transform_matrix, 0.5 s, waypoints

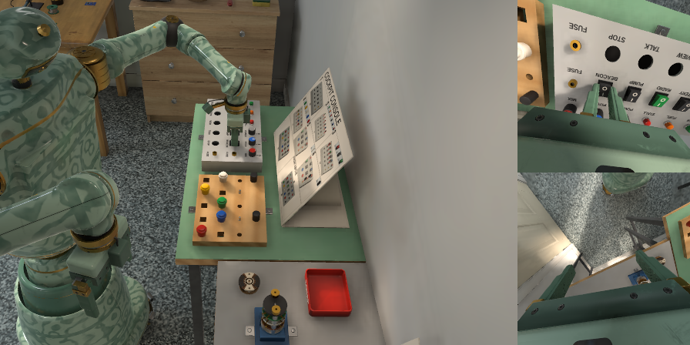R 424 -308 259, 0 0 -100, 0 100 0, 110. L 438 403 40, -1 1 -100, -28 96 1, 18. Base. Camera 763 -707 969, -16 72 -68, 96 26 5
right matrix: -1.000 0.001 -0.001 0.424 0.001 1.000 0.000 -0.308 0.001 0.000 -1.000 0.259; gripper: 0.110
left matrix: -0.960 -0.281 -0.006 0.438 -0.281 0.959 0.014 0.403 0.001 0.015 -1.000 0.040; gripper: 0.018
base: 0.000 0.000 0.000

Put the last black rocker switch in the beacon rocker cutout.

right matrix: -1.000 0.001 0.000 0.424 0.001 1.000 0.000 -0.308 0.000 0.000 -1.000 0.259
left matrix: -0.960 -0.281 -0.013 0.439 -0.281 0.960 0.013 0.403 0.009 0.016 -1.000 0.044; gripper: 0.033
base: 0.000 0.000 0.001
